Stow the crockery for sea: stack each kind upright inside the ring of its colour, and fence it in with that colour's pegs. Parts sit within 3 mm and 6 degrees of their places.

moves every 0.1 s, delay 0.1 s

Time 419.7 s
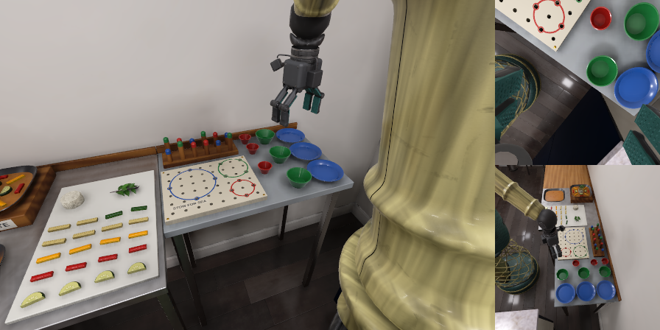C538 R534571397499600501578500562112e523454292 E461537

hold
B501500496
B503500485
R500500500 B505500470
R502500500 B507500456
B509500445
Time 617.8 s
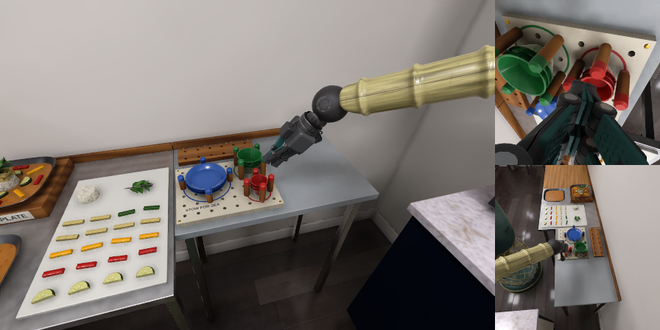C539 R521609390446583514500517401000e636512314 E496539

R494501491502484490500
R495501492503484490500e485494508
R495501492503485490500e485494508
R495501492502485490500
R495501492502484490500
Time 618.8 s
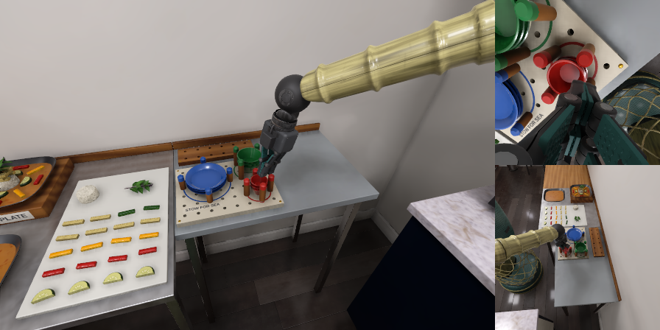C539 R515611380479598498563512424000e618503322 E496539

R496504492502485490500e477491506
R496505493502485490500e477491506
R497506495502487492500e481494506
R498507496501491494500e486496505
R499505498501496497500e492499503
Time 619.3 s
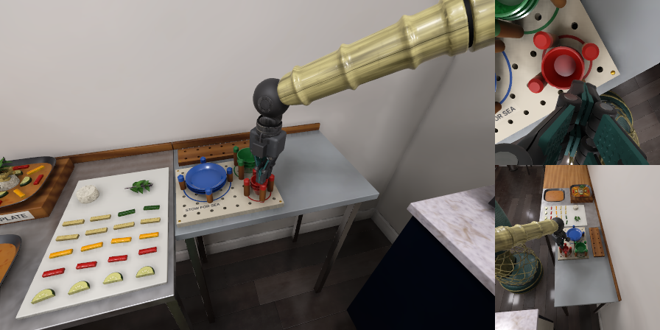C539 R513613377497600499583502444000e607499325 E496539

hold
R500499500500500500500
hold
R500500499
R500502498
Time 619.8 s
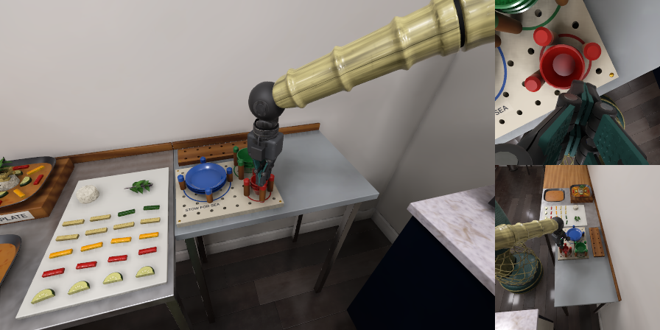C539 R513614376500600500585500448000e605498326 E496539

R500504497
R499505498
R499506499
R500506500
R500506500
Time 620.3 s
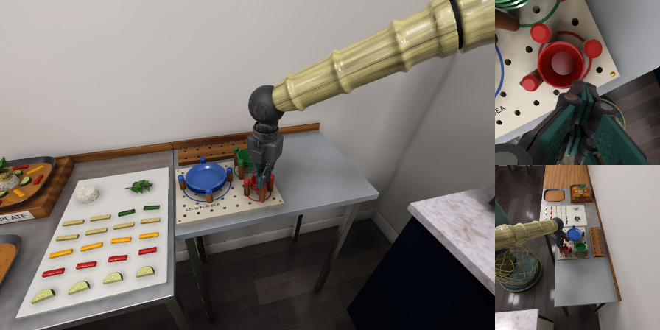C539 R513616375500600500585500448000e604498327 E496539

R500506500
R500509500
R500511500
R500511499
R500510499
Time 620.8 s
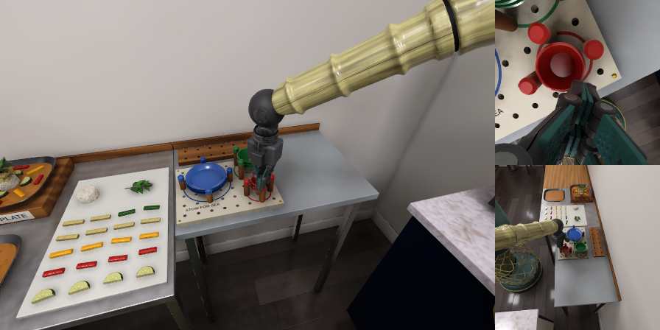C539 R513618376500600500585500448000e604499328 E496539

R500510499
R500513500e499507507
R500515500
R500501501500500500500
R500501501499500500500
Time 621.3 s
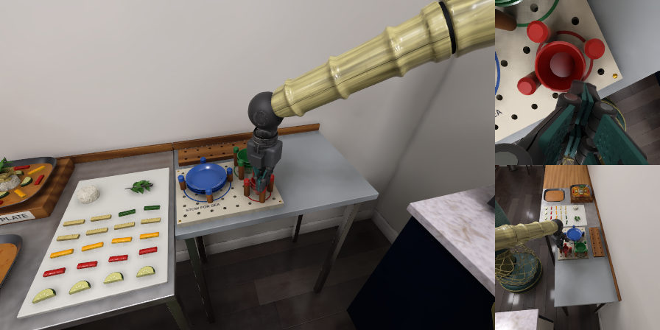C539 R513619376500600501585501448000e603499329 E496539

hold
hold
hold
hold
R500500499
R501494500
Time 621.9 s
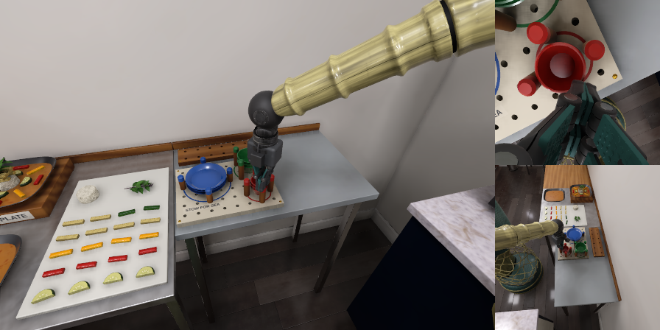C539 R513619376500600500585500448000e603499328 E496539

R504486502
R511474509e514497490
R518466516500500500540e521499487
R525462522500500500540e522499485
R528462524499500500540e521499485
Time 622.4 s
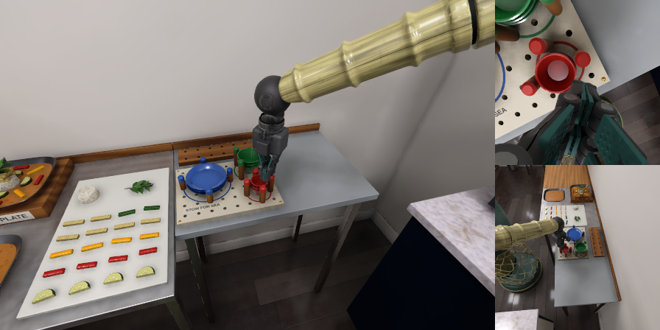C539 R517609379500600500585500448004e609498323 E496539

R528461524499500499540e519499486
R528462525500500499540e516500487
R527467524500500500540e513500490
R525472522500500500531e510500492
R518483516e506501496
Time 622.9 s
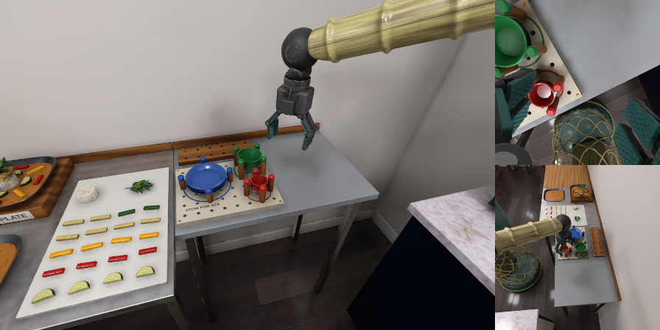C539 R531590391500600500585500448093e619498316 E496539

R511494510e504502499
Re501501501
R501501501
hold
hold
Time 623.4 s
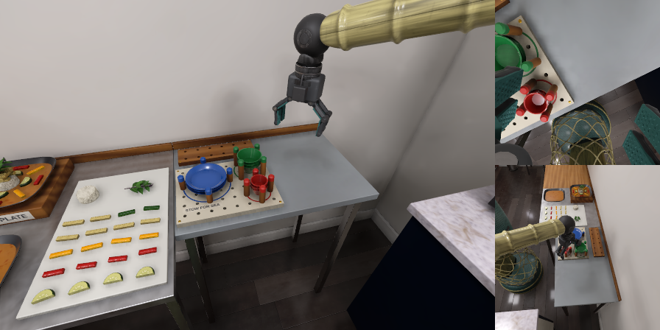C539 R539585397499600499585500448111e621499315 E496539

hold
hold
hold
hold
hold
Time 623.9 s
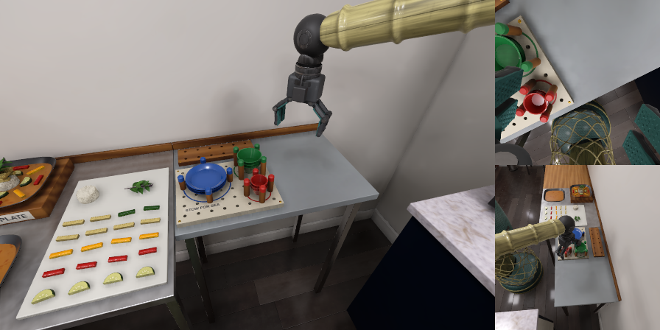C539 R539585397500600500585500448111e621499315 E496539

hold
hold
hold
hold
hold
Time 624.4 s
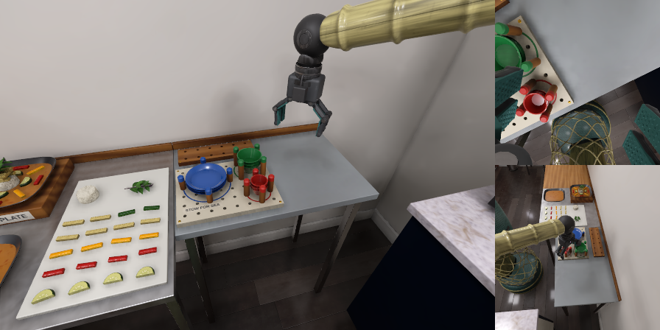C539 R539585397500600500585500448111e621499315 E496539

done
